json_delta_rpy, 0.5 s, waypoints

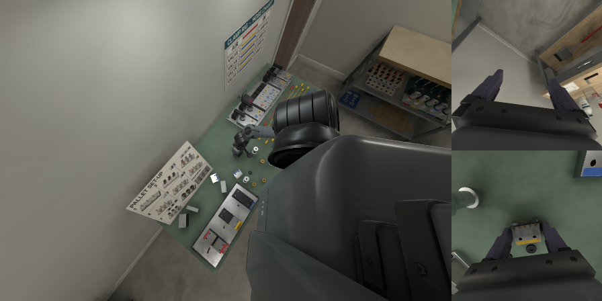R 145 -429 20, 0 0 -100, 53 85 0, 64. L 337 423 304, 36 22 -91, -14 97 18, 94. Base. Head -80 69. Camera 170 -55 997, 6 -36 -93, -98 -17 0

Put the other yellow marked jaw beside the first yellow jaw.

{"right": {"position": {"x": 0.4, "y": -1.0, "z": -2.8}, "rotation": {"roll": 0.0, "pitch": 0.0, "yaw": 0.5}, "grip": 0.25}, "left": {"rotation": {"roll": -0.4, "pitch": 0.4, "yaw": -0.1}}, "base": {"forward": -0.1, "left": -0.5, "turn_left": 0.0}}
